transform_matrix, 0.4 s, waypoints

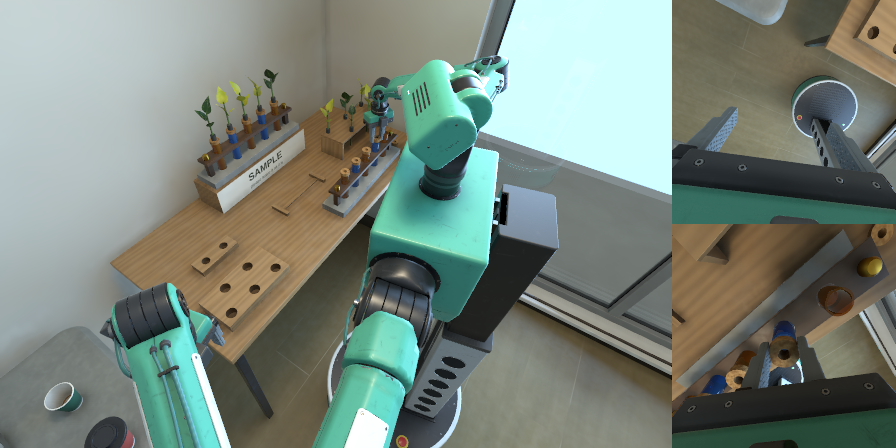R 332 -651 1013, 1 0 -100, -68 -73 0, 32. L 364 432 1222, 0 0 -100, 0 -100 0, 110. Base. Camera 66 548 1852, 23 -62 -75, -94 -35 0
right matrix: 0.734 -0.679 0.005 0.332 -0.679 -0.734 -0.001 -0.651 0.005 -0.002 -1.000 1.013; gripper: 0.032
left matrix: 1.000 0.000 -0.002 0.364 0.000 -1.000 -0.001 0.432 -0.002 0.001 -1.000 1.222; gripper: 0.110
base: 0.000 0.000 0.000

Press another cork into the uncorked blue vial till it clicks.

right matrix: 0.734 -0.679 0.005 0.333 -0.679 -0.734 -0.001 -0.651 0.004 -0.003 -1.000 1.004; gripper: 0.022
left matrix: 1.000 0.000 -0.001 0.364 0.000 -1.000 -0.001 0.432 -0.001 0.001 -1.000 1.222
